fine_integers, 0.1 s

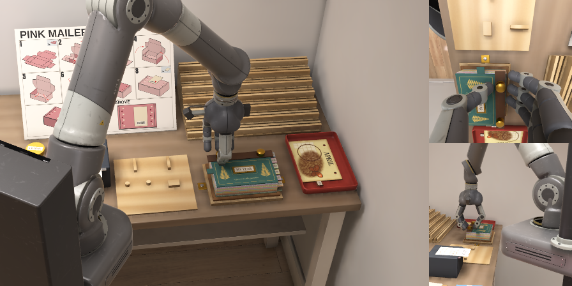R 547 -135 84, 0 0 -100, 85 52 0, 28, tips 0 -27 176, 30 24 178, 0 24 178, -30 24 178. Base. Camera -728 -589 1363, 69 26 -68, 40 -91 6
54745,-13456,8359,15396,27366,-29,2761,0,-2663,17611,3034,2383,17765,0,2427,17818,-3034,2397,17779,0,0,0

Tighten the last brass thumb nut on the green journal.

54751,-13455,8348,8318,30275,-22,2749,0,-2659,17619,3034,2330,17763,0,2413,17823,-3034,2404,17774,-6,0,3
